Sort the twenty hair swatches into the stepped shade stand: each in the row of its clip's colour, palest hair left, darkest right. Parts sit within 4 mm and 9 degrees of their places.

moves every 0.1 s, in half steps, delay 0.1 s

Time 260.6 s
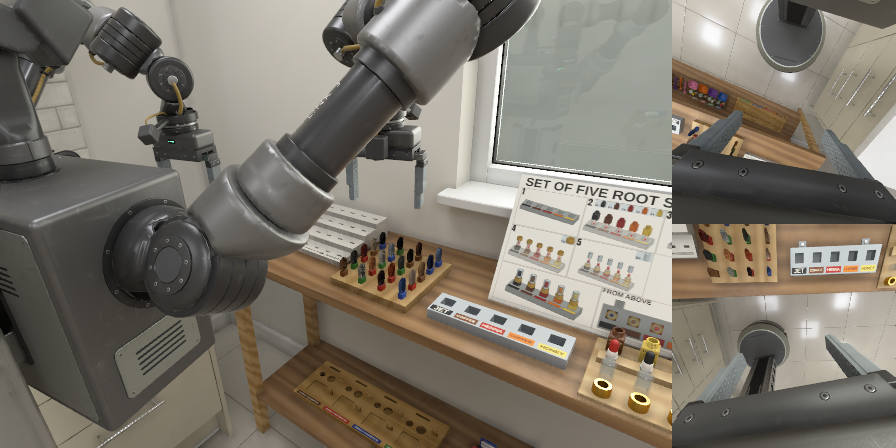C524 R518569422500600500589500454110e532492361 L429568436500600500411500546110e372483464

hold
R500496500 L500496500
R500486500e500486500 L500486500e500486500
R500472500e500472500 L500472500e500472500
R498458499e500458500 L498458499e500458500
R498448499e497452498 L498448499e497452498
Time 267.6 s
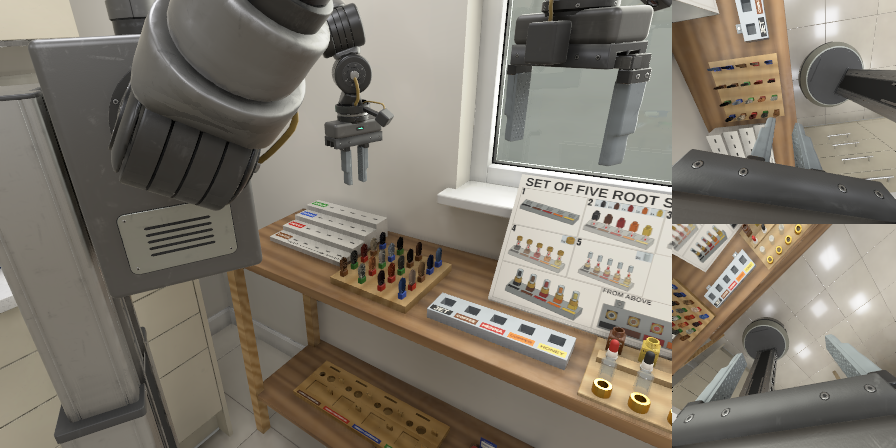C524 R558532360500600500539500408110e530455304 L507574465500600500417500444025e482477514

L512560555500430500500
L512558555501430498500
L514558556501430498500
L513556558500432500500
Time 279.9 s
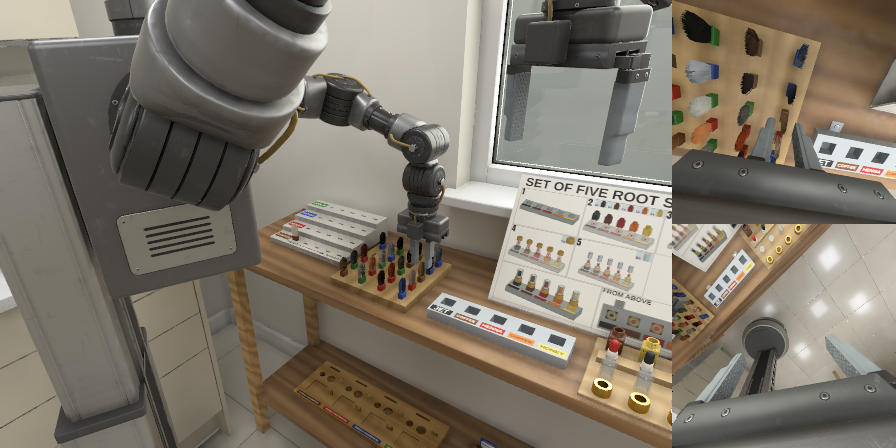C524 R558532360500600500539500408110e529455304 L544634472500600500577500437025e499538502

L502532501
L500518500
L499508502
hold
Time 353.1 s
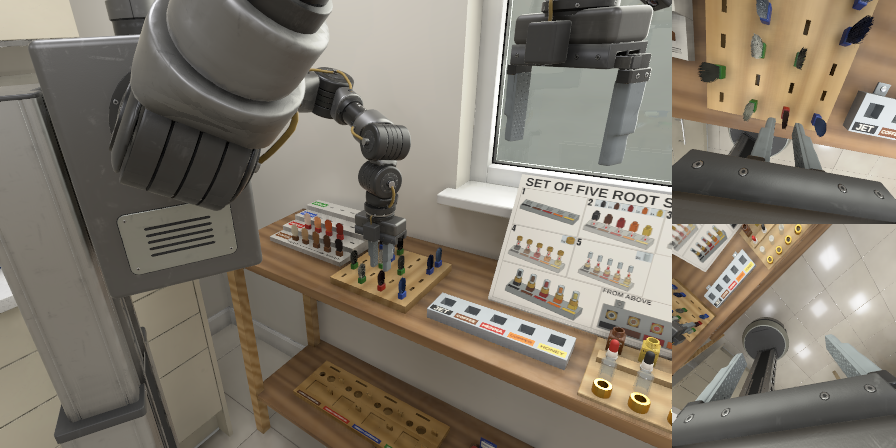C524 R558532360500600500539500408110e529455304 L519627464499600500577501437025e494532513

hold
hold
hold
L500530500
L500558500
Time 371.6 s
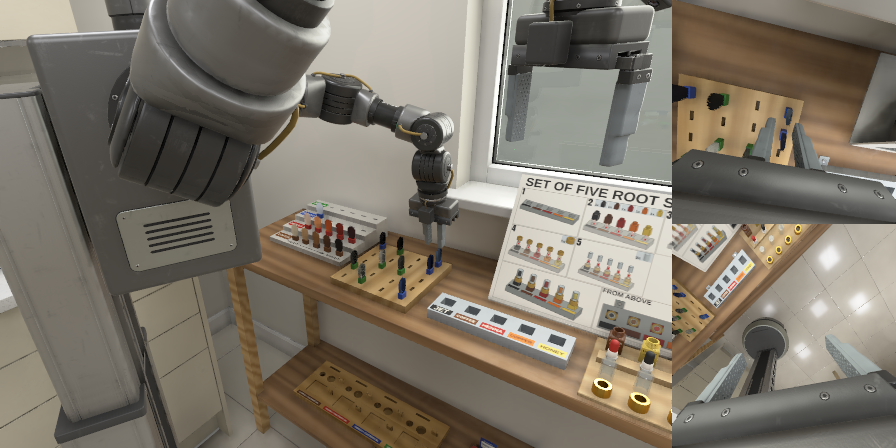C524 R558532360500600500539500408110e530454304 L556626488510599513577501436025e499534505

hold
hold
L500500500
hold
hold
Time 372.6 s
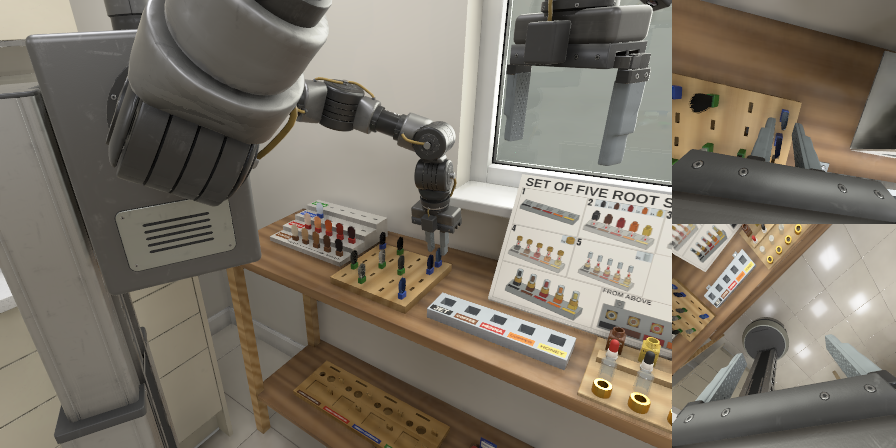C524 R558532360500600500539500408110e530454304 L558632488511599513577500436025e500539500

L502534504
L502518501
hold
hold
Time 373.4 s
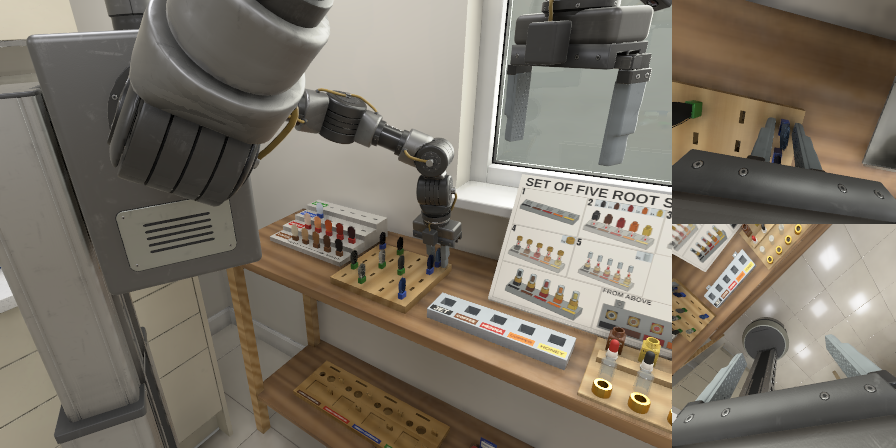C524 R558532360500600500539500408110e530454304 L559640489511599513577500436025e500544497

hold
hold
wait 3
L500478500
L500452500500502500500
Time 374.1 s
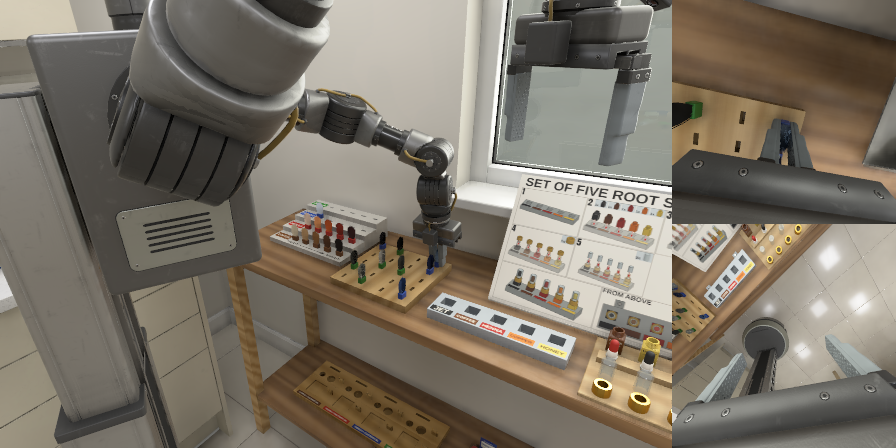C524 R558532360500600500539500408110e530454304 L559640489511599513577500436011e500544497

L497424505500510500500
L486412510500520500500e487434554
L463418531500532500500
L441434552499540502500
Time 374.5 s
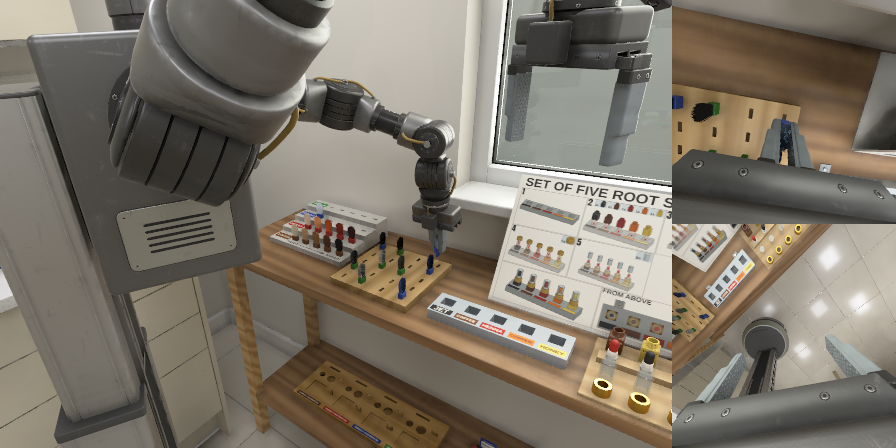C524 R558532360500600500539500408110e530455304 L558628490512598513573500432011e499535504

L422458571499546502500
L416478577499546502500
L412490579499546502500
L414490578499546502500
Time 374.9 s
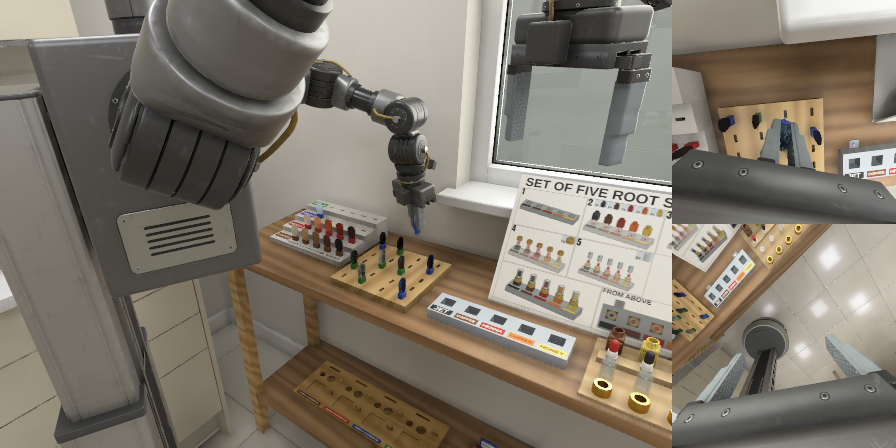C524 R558532360500600500539500408110e530455304 L545618502515598509550500414011e486527524

L413492577499546502500
L411492576500548500500
L413490577498546499500e394478563
L412490579500546500500
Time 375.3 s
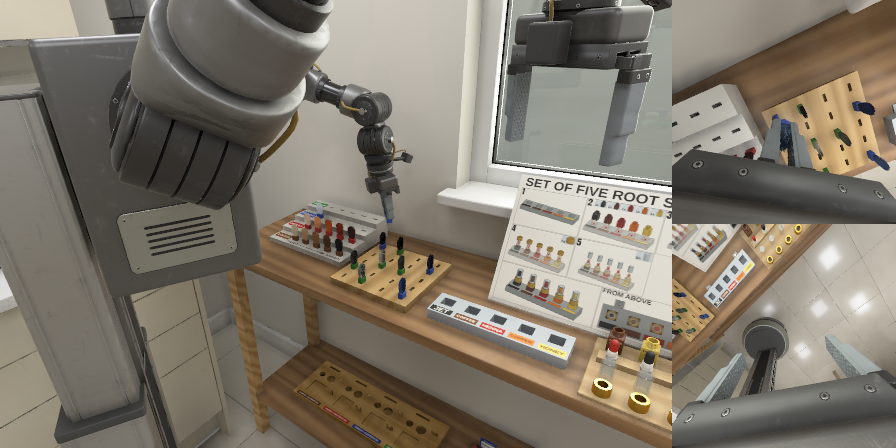C524 R558532360500600500539500408110e529455304 L526616519517598503516500401011e461522543

L413490577499546502500
L414490576499546502500
L413492577500546500500
L415492574500546500500
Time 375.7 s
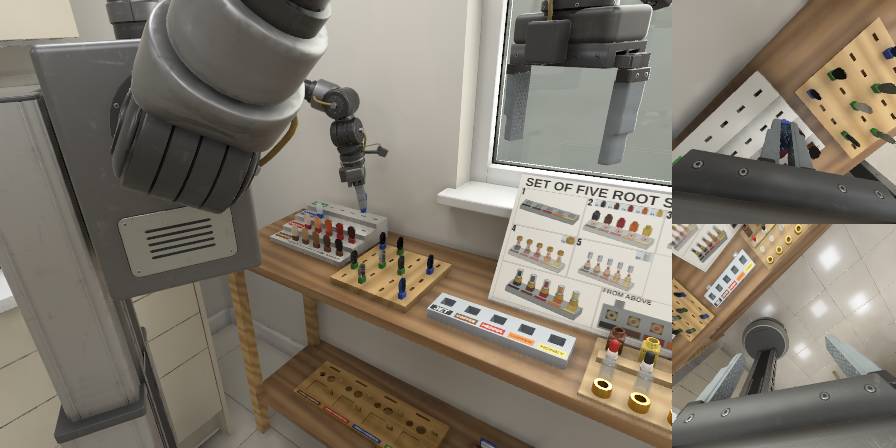C524 R558532360500600500539500408110e529455304 L509614535517598497485500401011e440520551

L419494572500546500500
L426498564500546500500e432488509
L440504554500546500500
L454506539502544501500
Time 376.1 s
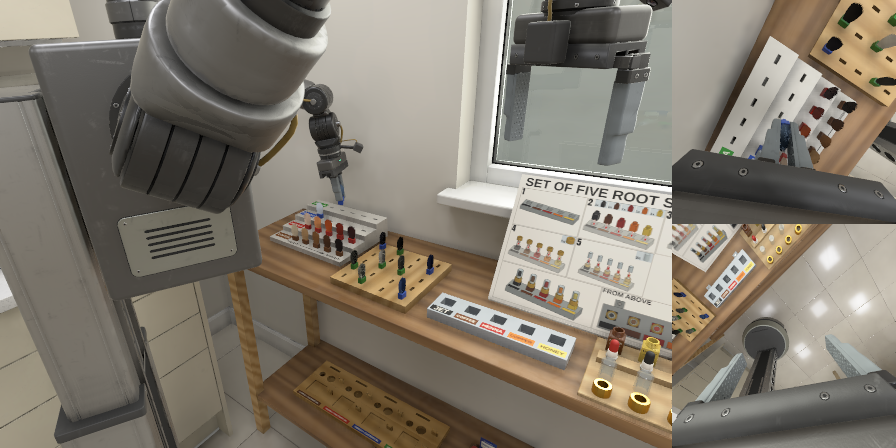C524 R558532360500600500539500408110e529455304 L495613547516598492459500409011e428519553

L469510526502536501500
L481508514500526500500
L491506506
L496504502
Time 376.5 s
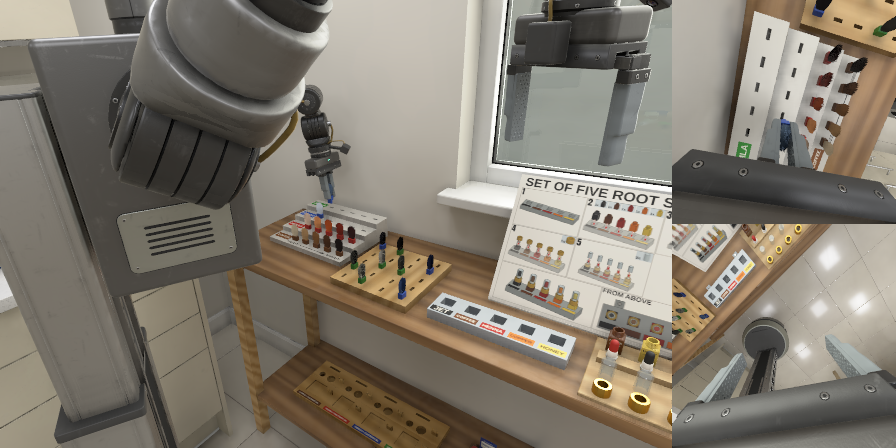C524 R558532360500600500539500408110e530455304 L488615553514598489437500422011e424518553

hold
hold
hold
hold
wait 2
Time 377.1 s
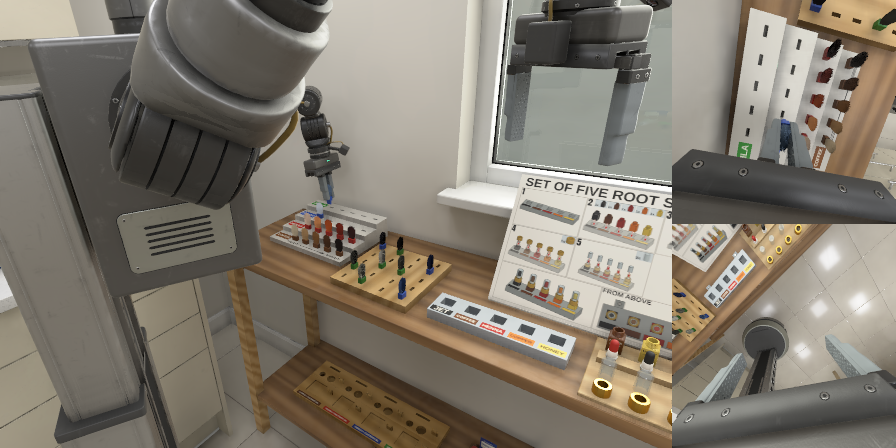C524 R558532360500600500539500408110e530455304 L487615554514598489436500423011e424518553

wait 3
L500530500
L501558498
L501570498
L502558501
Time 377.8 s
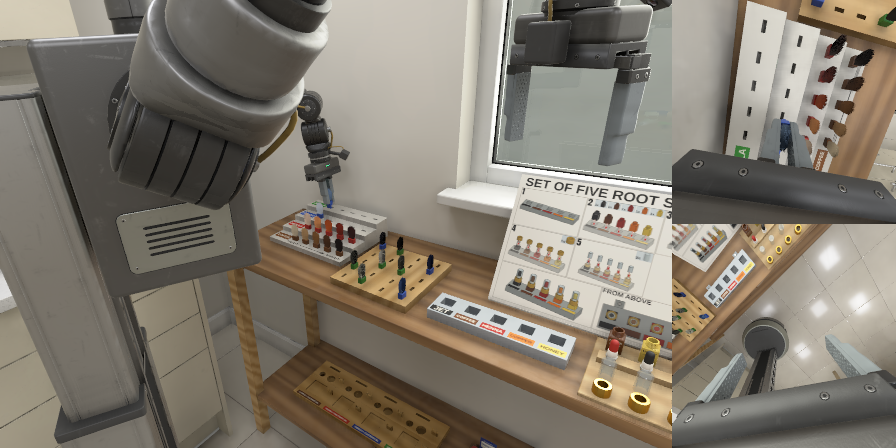C524 R558532360500600500539500408110e530455304 L487621553513598488436500423011e426521553

L499544502
L500530500
L500522500
L498518499
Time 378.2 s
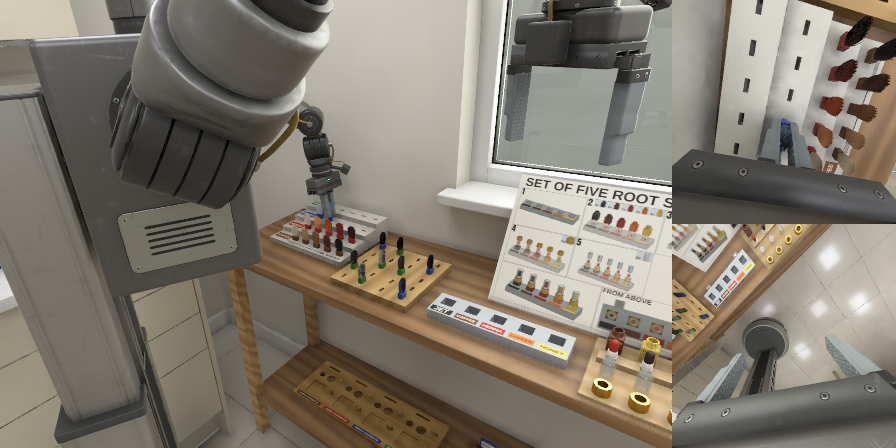C524 R558532360500600500539500408110e530455304 L487630554513598488436500423011e429525552

L500510500
hold
hold
hold
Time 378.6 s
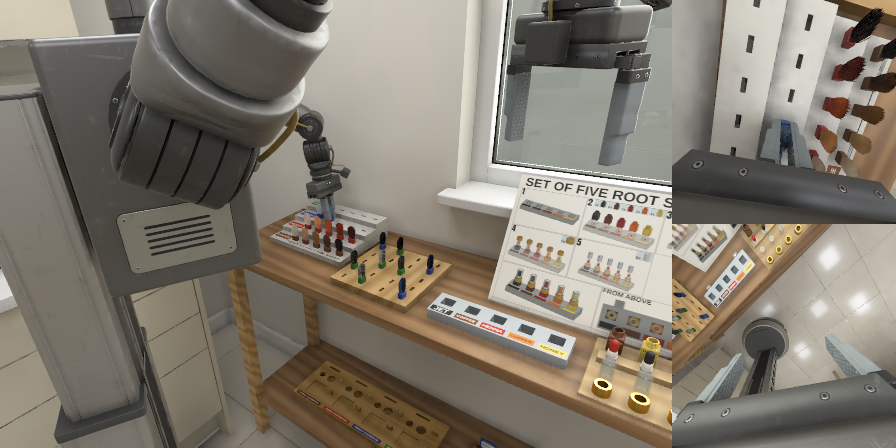C524 R558532360500600500539500408110e530455304 L487633554514598489436500423011e429527552

L500500500500502500514
hold
hold
hold
L498488499
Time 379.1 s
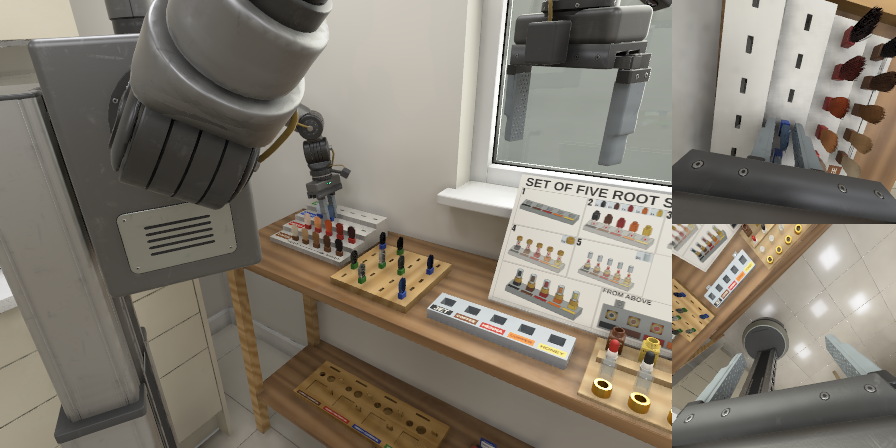C524 R558532360500600500539500408110e530455304 L487633554513598489435500424025e429527552

L498466499
L503440495502494501500
L507420485502484501500
L518426461501474503500
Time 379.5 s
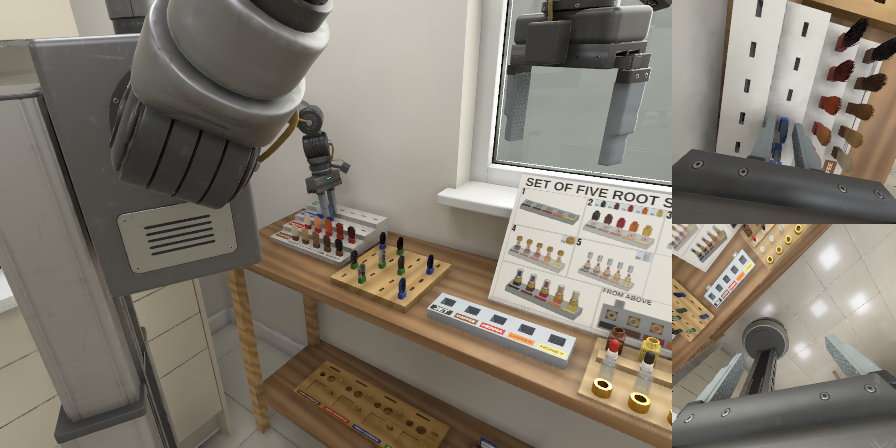C524 R558532360500600500539500408110e530455304 L487627553514598489436500423025e427524553

L532450431502464504500e520476498
Re503500499 L543480406501456506500e551488495
L548498398501454506500
L548508398501454506500
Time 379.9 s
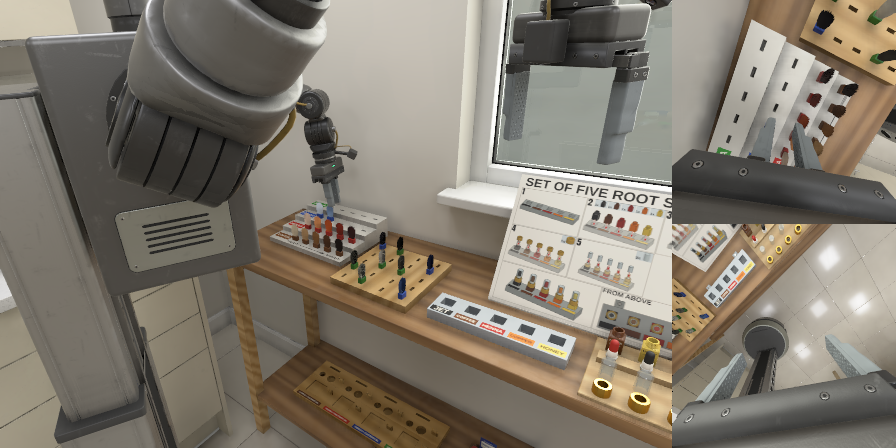C524 R558531360500600500539500408110e530455304 L493616542514599494455500411025e430519553

L547508397501454506500
L544510398501452506500
L543508399500452504500
L545510396500454504500e605512458
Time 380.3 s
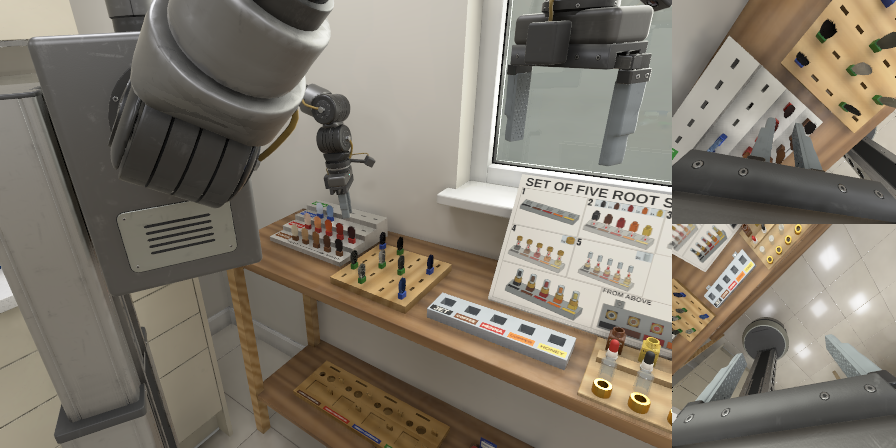C524 R558532360500600500539500408110e530455304 L502618522511599499485500401025e446521549

L546508399498454506500e609506448
L545508396498454506500
L545506396500452504500
L545508396500454504500
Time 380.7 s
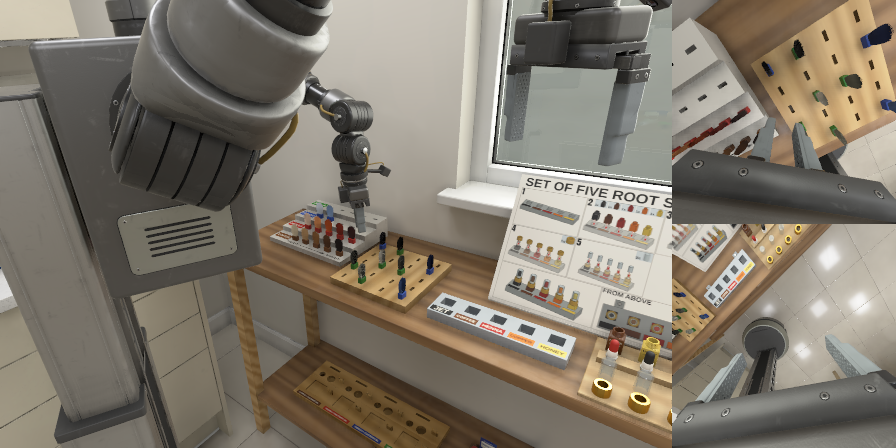C524 R558532360500600500539500408110e530455304 L511619501507600501517500401025e467524539

L545510396498454506500
L544508398497454505500e585514419
L545510396497452505500e581502414
L545510400498454503500e572502413
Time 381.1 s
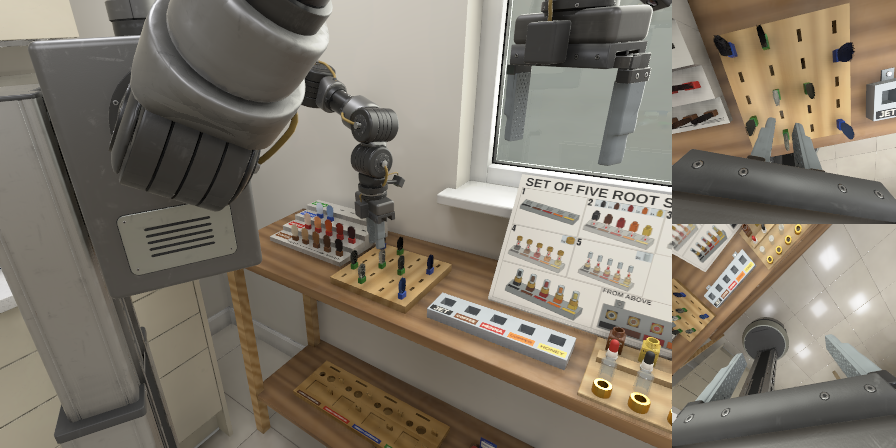C524 R558532360500600500539500408110e530455304 L519621481503600502547500412025e485527524

L541512405498454503500e559514419
L533514419496460502500e544522431
L528516435497468501500e534518443
L521516456499482502500e522516457
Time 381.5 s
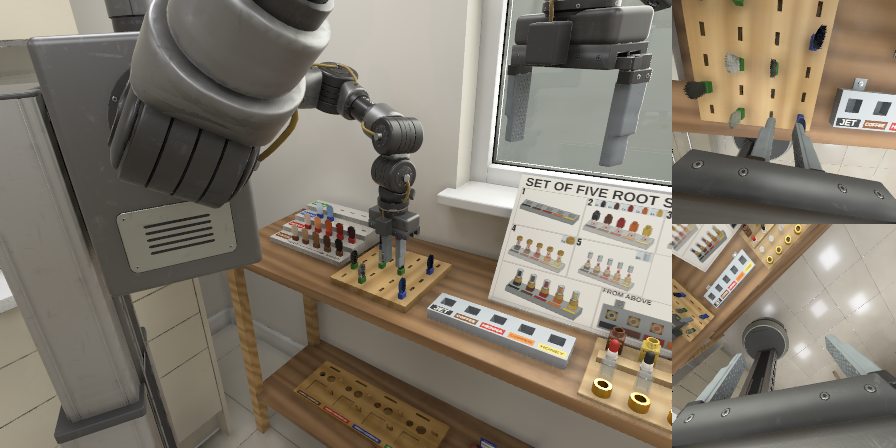C524 R558532360500600500539500408110e530455304 L527624462500600501572500430025e498530508

L513514473
L507508485500498500500
L502506494
hold
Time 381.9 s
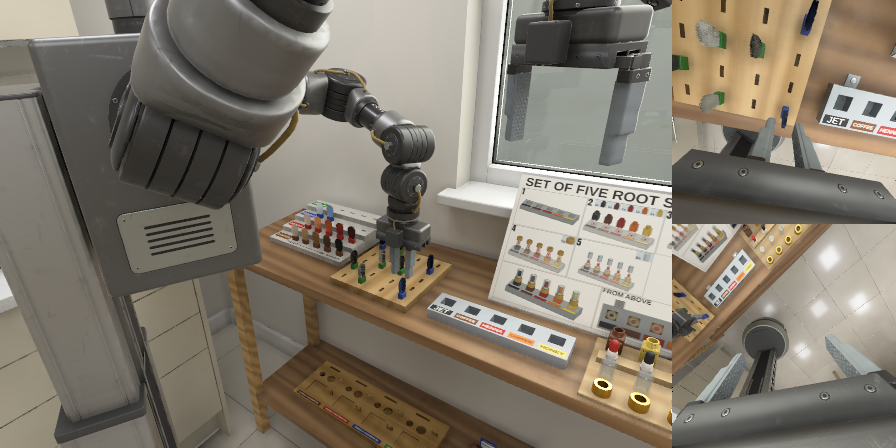C524 R558532360500600500539500408110e530455304 L531626455499600500577501436025e501532501

hold
hold
hold
L499530502
L499558502
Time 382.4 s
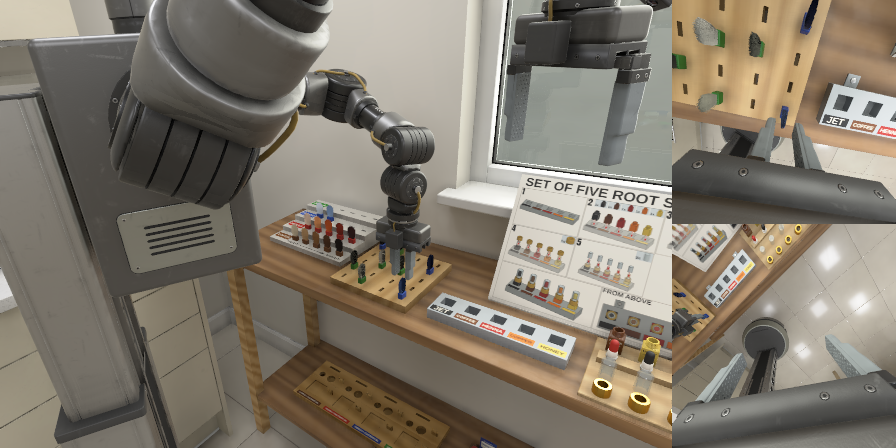C524 R558532360500600500539500408110e530455304 L531627455500600500577500437025e501532501

L499568502
L502550501
L500534500
L498518499
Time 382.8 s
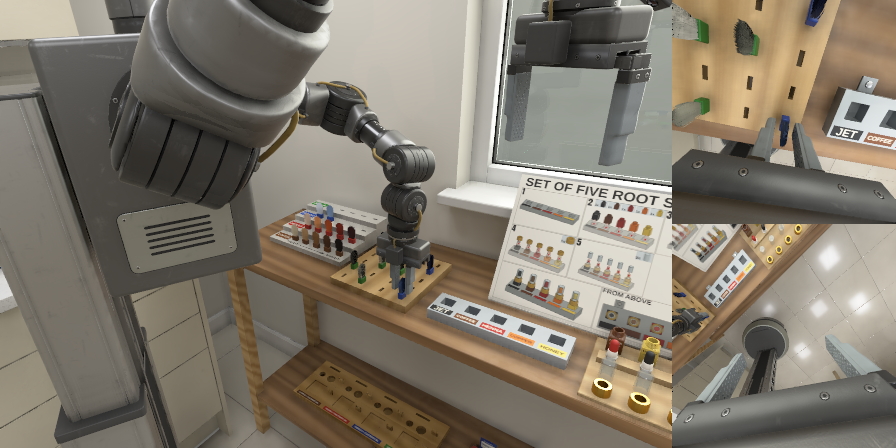C524 R558532360500600500539500408110e530455304 L531638455499600500577501437025e500540499

L500508500
hold
L500500500
L500500500500500500475
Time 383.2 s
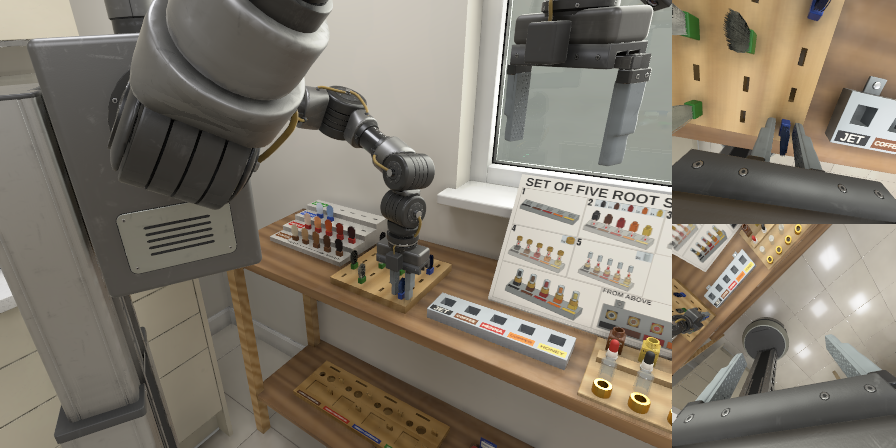C524 R558532360500600500539500408110e530455304 L531640455500600500577500436025e500542499

hold
hold
hold
hold
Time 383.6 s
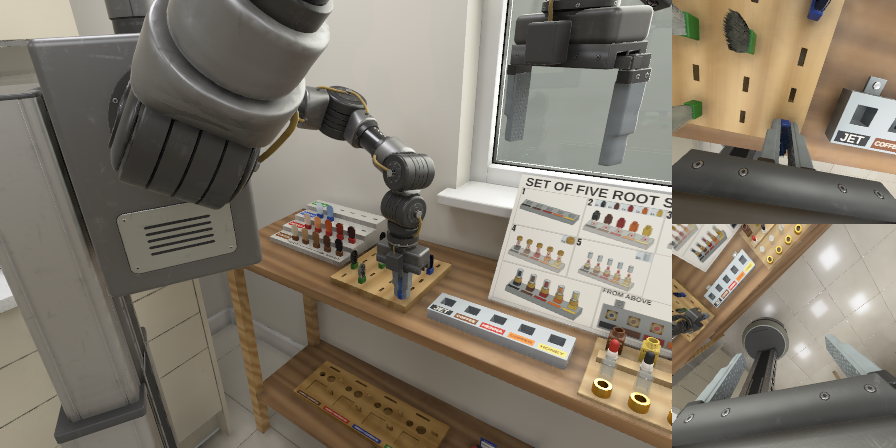C524 R558532360500600500539500408110e530455304 L531640455500600500577500436011e500542499

hold
L500476500
L499452502500502500500
L498424506498510499500
L492414516500520500500
L482422548500532500500e481432552
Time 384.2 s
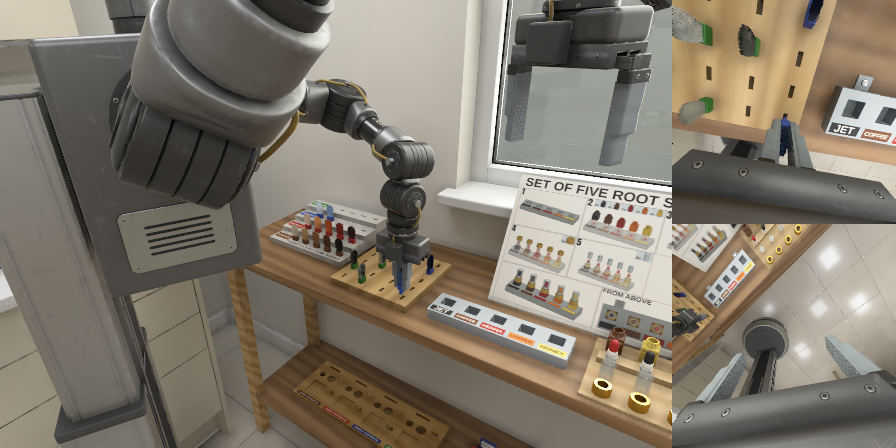C524 R558532360500600500539500408110e530455304 L530632456500600500576500435011e500537501

L469440578500542500500e464440572
L460464600499546502500e448454585
L457480608499546502500e438470586
L457488612501546503500e435472580
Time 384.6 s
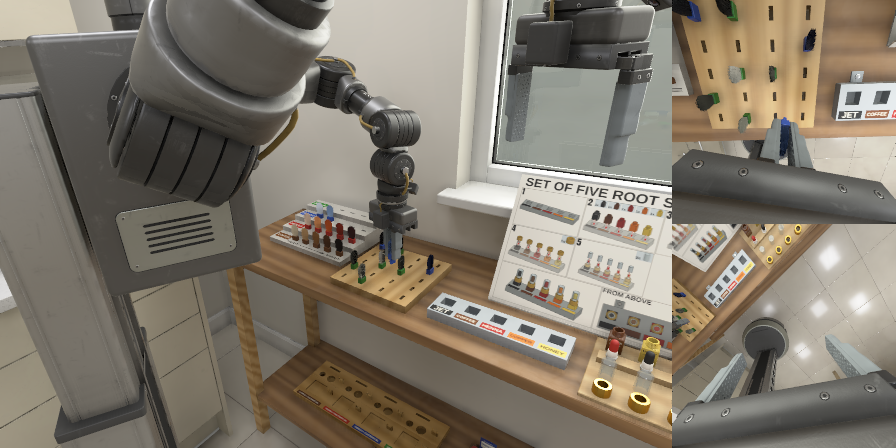C524 R558532360500600500539500408110e530455304 L526620468501600500557500418011e494525514

L456488610502546501500
L458490606500546500500
L457490608500546500500
L456490610500544500500
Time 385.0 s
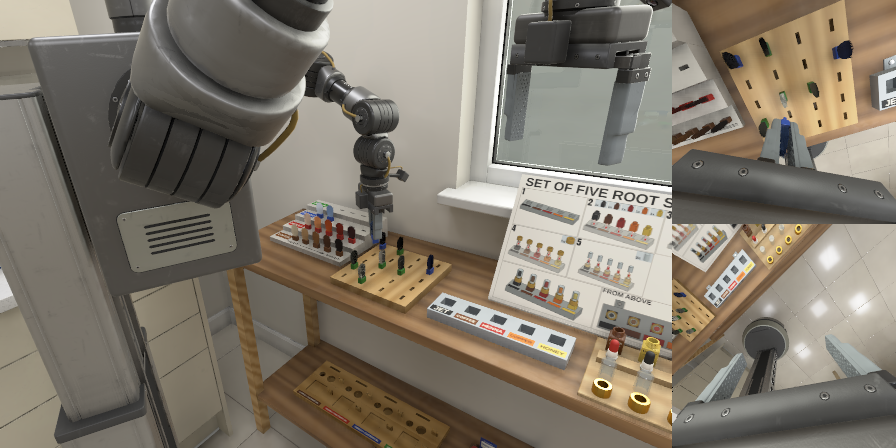C524 R558532360500600500539500408110e530455304 L516617493500600500524500403011e476519533

L456488610500546500500
L456490610500546500500
L459488609500546500500e425478540
L457490608502546501500e428478535
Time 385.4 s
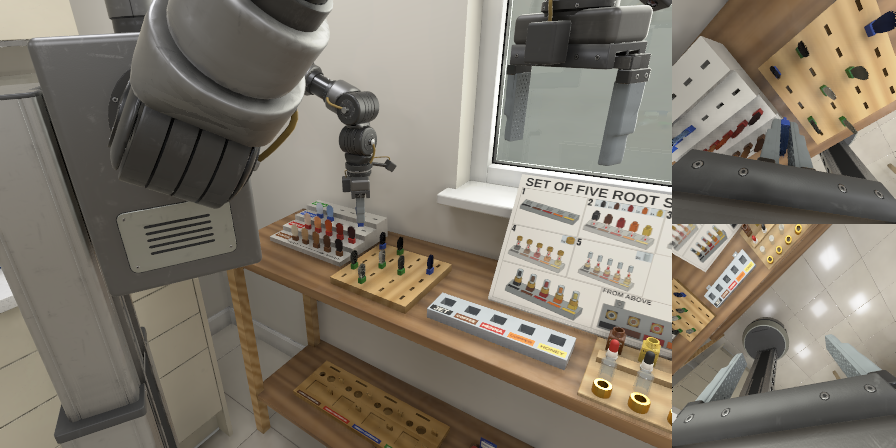C524 R558532360500600500539500408110e530455304 L508615515500600500493500400011e460516543

L460490607502546501500e430478531
L462492601500546500500
L464498593500546500500
L470504576500548500500
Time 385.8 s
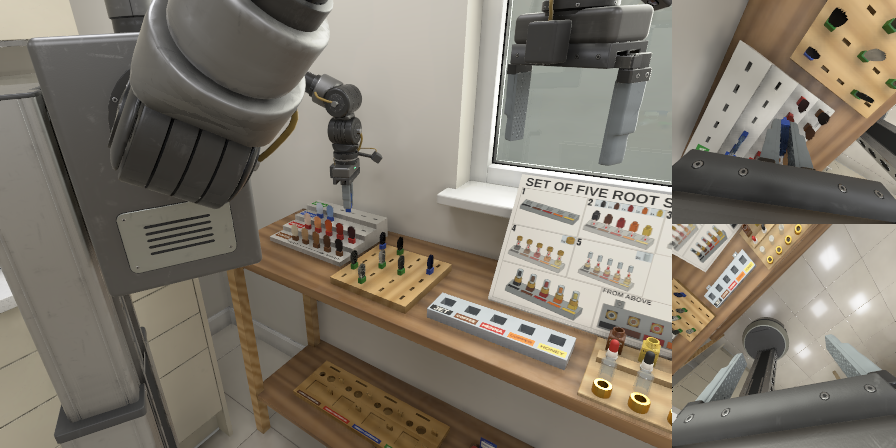C524 R558532360500600500539500408110e530455304 L500613535500600500463499407011e448513548

L477506559502546501500e466512512
L485506538502536501500
L490508522500524500500
hold
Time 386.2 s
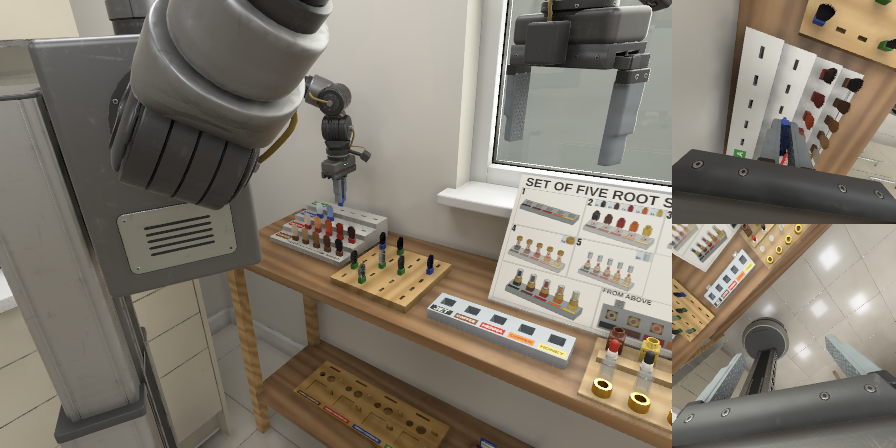C524 R558532360500600500539500408110e530455304 L496615546499600500439500421011e443515550

L498504503500504500500
hold
hold
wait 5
L501530498
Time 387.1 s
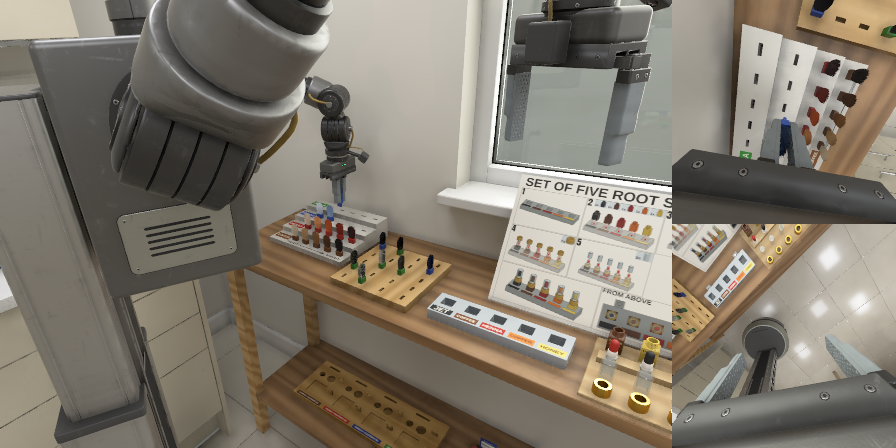C524 R558532360500600500539500408110e530455304 L495615547500600500436500423011e443515550

L500558496
L499572497
L502560501501502498500
L500546500
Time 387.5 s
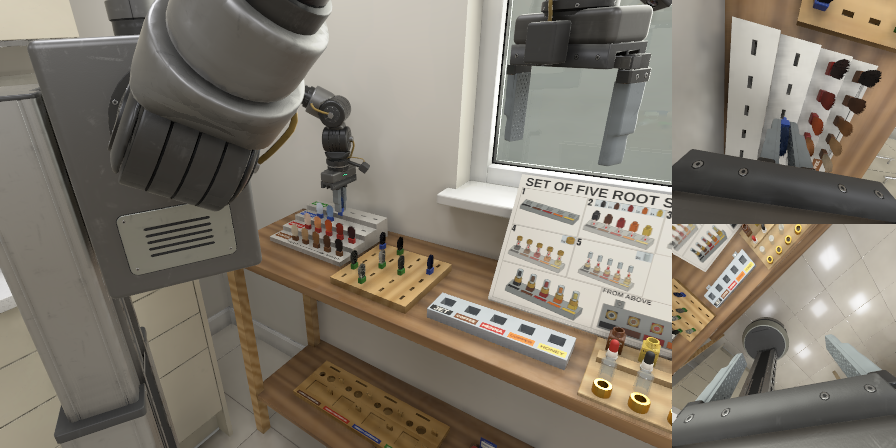C524 R558532360500600500539500408110e530455304 L496626546499600500436499423011e447521549

L498532499
L498522499
L500516500
L500510500
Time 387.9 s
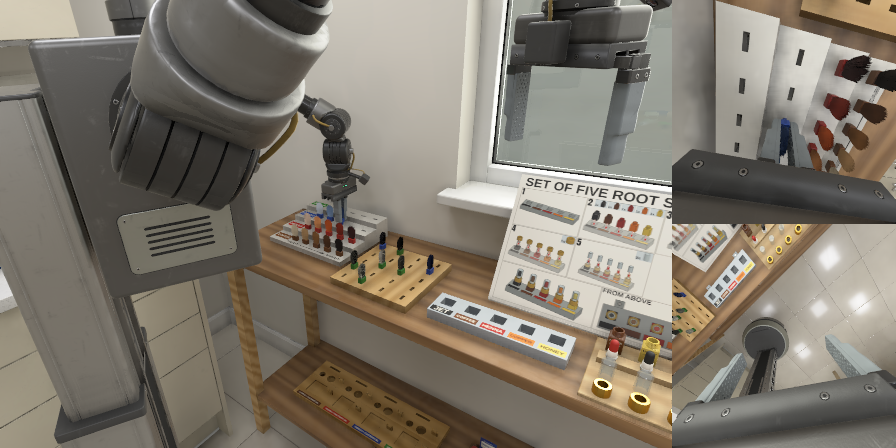C524 R558532360500600500539500408110e530455304 L496632547500600500435500424011e447524548

L500504500
hold
hold
L500500500500500500514
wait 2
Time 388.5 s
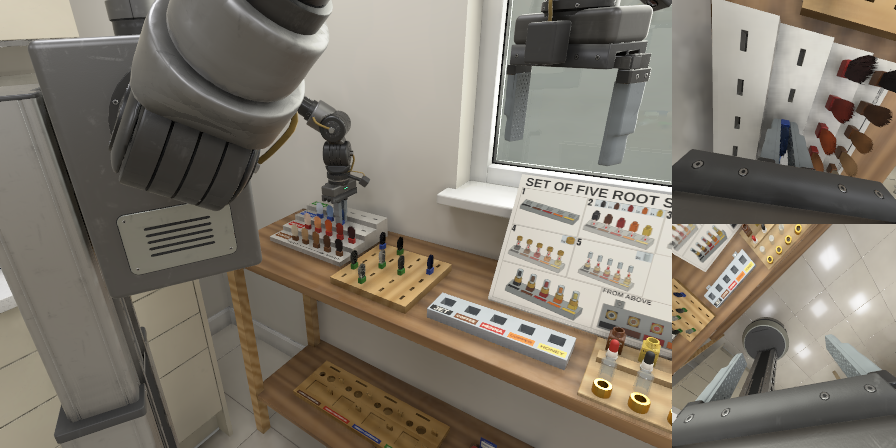C524 R558532360500600500539500408110e530455304 L496633547500600500435500424011e448525548

hold
hold
hold
L498488499
L498466499
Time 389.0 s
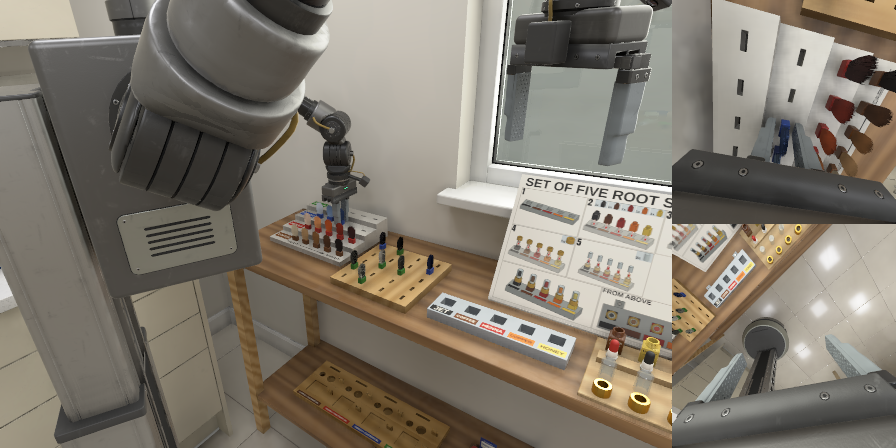C524 R558532360500600500539500408110e530455304 L496633547500600500435500424025e448525548

L505440496500492500500
L514422485500480500500
L530428464500466500500
L550454440500454500500e542478486
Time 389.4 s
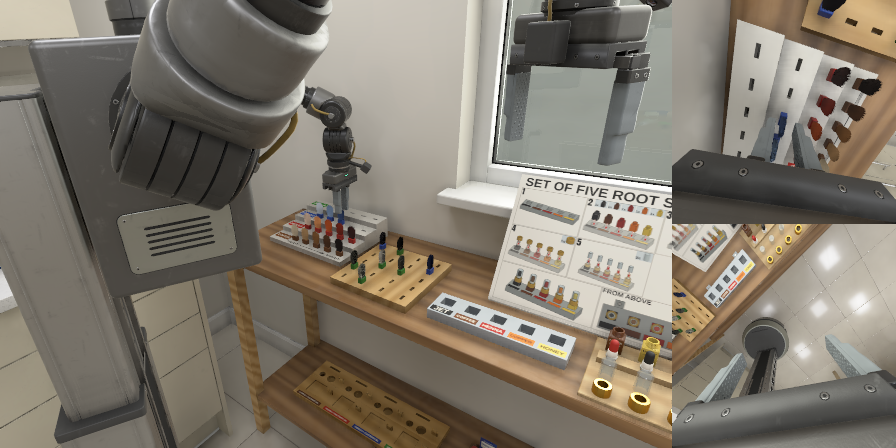C524 R558532360500600500539500408110e530455304 L497621545500600500442500418025e446520549

L567482422500446500500e569496473
L576498414499444502500e585508464
L574508414499444502500e584516461
L574512414500442500500
